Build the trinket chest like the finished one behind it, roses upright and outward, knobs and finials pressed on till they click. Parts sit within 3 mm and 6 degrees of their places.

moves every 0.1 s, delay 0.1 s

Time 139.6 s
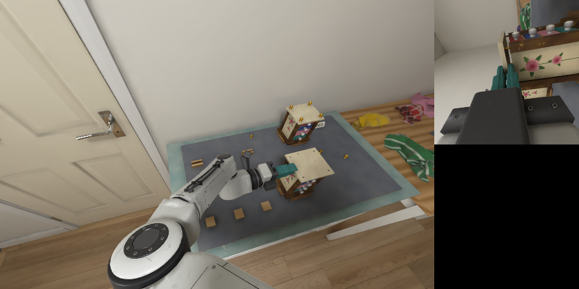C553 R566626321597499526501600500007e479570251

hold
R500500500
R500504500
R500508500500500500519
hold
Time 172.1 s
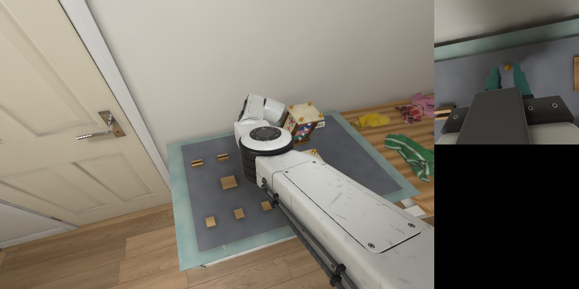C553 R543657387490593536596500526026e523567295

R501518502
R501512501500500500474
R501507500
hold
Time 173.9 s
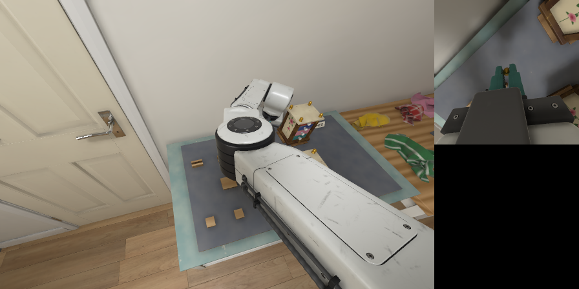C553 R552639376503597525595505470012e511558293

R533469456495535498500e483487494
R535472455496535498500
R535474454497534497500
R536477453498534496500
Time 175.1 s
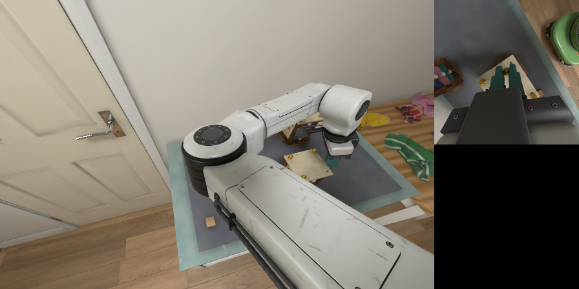C553 R593618319535593492479499402012e500559285

hold
R500500500
hold
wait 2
R500506500
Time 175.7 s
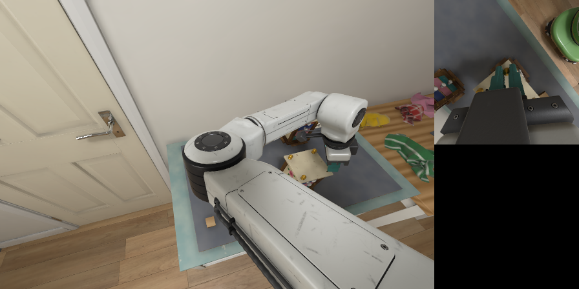C553 R594620318536593491475500403012e500559285

R500511500
R500512500
R500509500
hold
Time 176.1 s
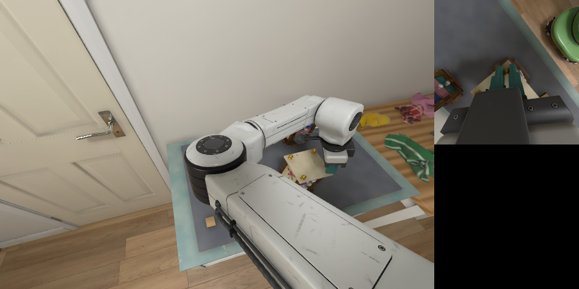C553 R594624318536593490475500403012e500562284

R500501500
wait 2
R500500500500500500510
R500500500500500500509
hold
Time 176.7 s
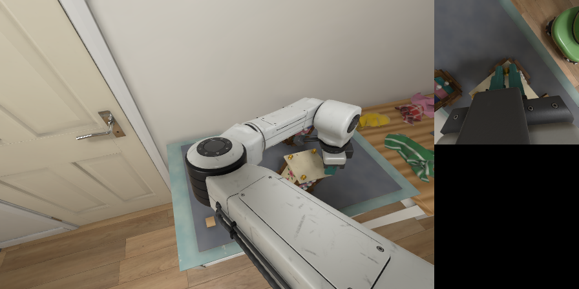C553 R594625318536593491475500403012e500562284

hold
hold
hold
R500498500501500504500
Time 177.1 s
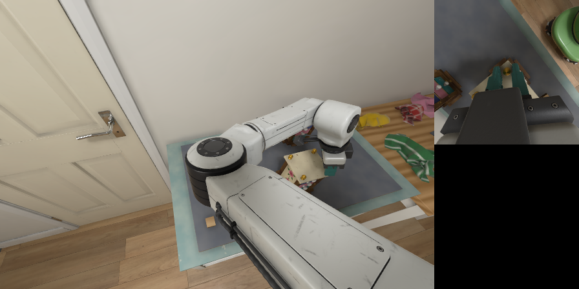C553 R594625318536593491475500403021e500562284

R501496501502500509500
R501493502504500515500
R501491502505500518500
R501491501505500519500
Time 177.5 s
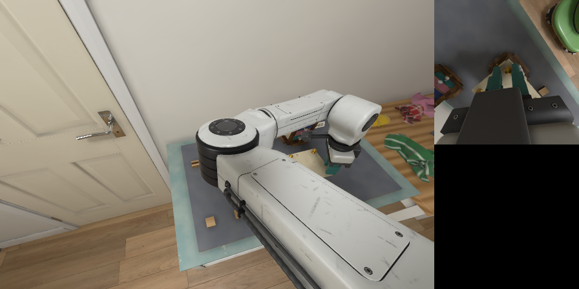C553 R594623319518598495475500403021e507553293

R501492501504500517500e529473524
R500494501503500512479
R500496501502500506500
R500499500
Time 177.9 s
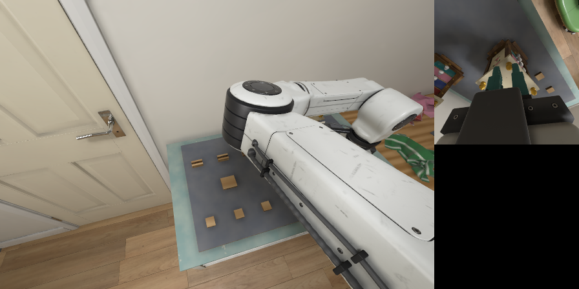C553 R594620319500600500475500403021e515546299

hold
hold
hold
hold
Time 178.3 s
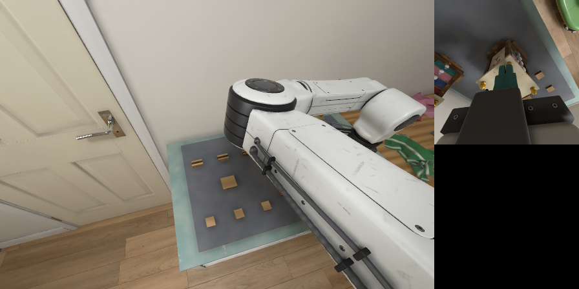C553 R594620319500600500475500403000e516545300

hold
R500502500
R500507500
R500512499
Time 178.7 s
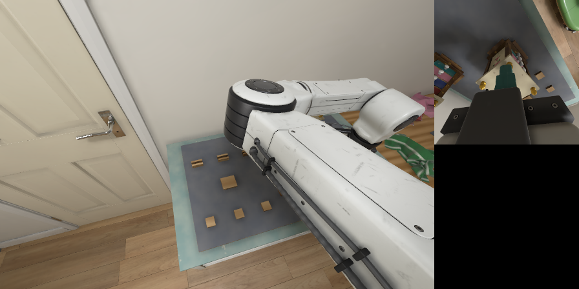C553 R594621320500600500475500403000e516546300

R500514499
R499517499
R499517500
hold
hold
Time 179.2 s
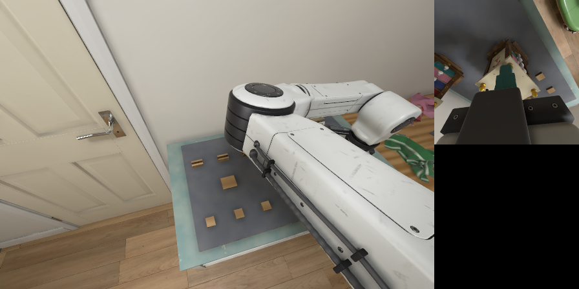C553 R594622320500600500475500403000e516547300

R499504500
R499490499500500500540
R502472492500500500540e497483502
R504456484500500500540e496474503
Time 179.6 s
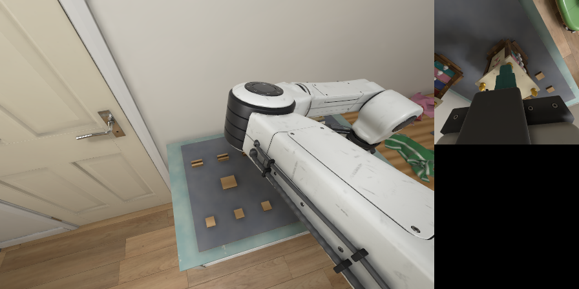C553 R594619319500600500475500403000e515543300

R507453475500500500540e500473504
R509457467500500500540
R509463467500500500540
R507471474500500500540
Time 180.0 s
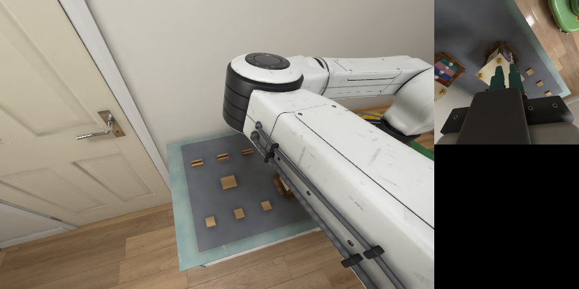C553 R597600308500600500475500403022e515534301

R503484486500500500534
R501495495
hold
hold
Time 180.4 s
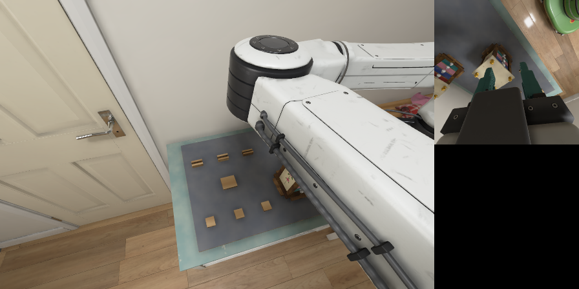C553 R598594302500600501475501403053e516532302

hold
hold
hold
hold
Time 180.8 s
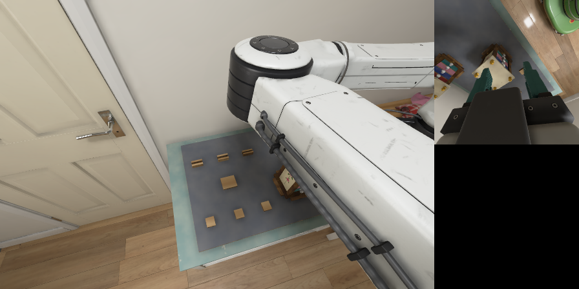C553 R598594303500600500475500403060e516532302

hold
hold
hold
hold
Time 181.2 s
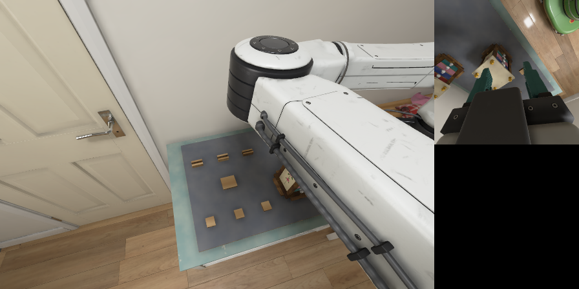C553 R598594303500600500475500403060e516532302

done
